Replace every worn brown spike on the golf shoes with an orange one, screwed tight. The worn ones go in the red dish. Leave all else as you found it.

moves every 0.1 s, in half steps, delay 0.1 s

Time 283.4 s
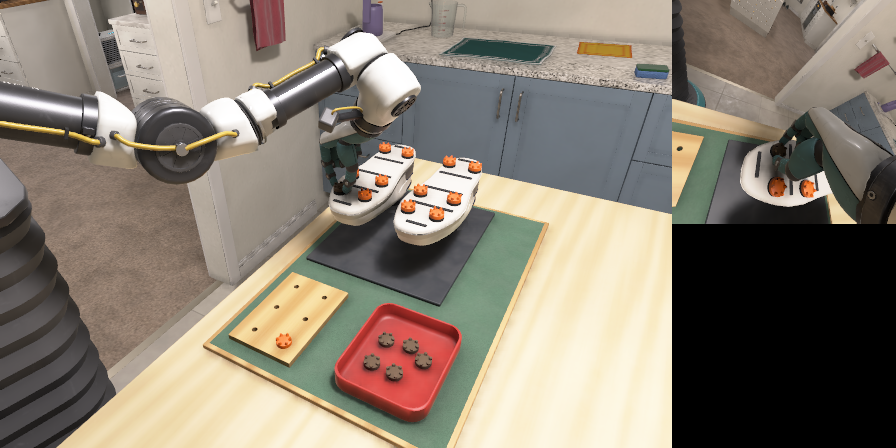C534 R498609442500600500440500580010t514529624i515564626m507545563r490543556l478542551e444566390

R497504500500576500500i500504500
R497502500500592500500
R497500500500604500500m500499505r500498503l501498502
R496500501502612499500m500498507r500498506l500498506
R497500503502616499500m499498507r500499504
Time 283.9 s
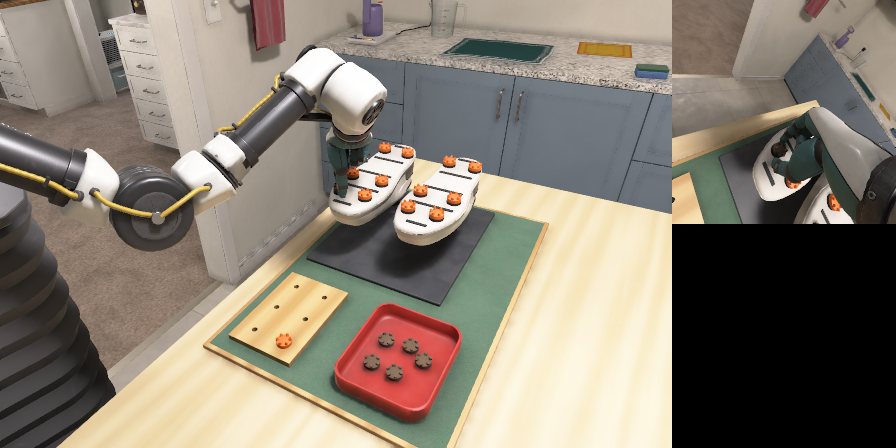C534 R498609442499600500510500600015t514526624i515569626m507544566r490541557l479540552e431587380

R497500503500618500500m499500506r500501505l500499503
R497500503499620498500t501499500r500500505l501500502
R497502503497620500500m500500502r500499505
R497502503497618500500m500501502l500500502
R498502501497616500500l500500502
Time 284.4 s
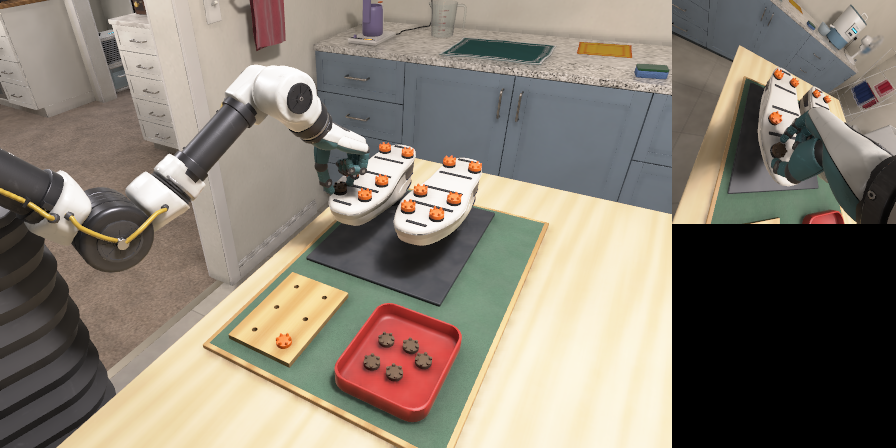C534 R498609442499600501590500543016t515525624i516569626m506543573r490540565l479539558e414593393

R498502501497616500500
R497502503497618500500
R498500504497618500500
R497500503497614500500
R498498501499606498500
